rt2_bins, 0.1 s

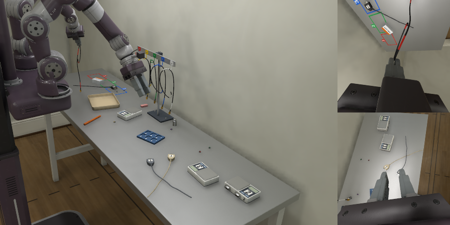R 358 -374 314, 19 -54 -82, -95 -33 0, 27. L 433 472 325, 36 47 -80, -86 50 -9, 2. Base. Camera -318 -1441 819, 54 72 -43, 81 -59 3

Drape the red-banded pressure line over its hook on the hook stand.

0 128 128 128 128 128 128 182 132 112 135 125 125 134 255 128 128 128
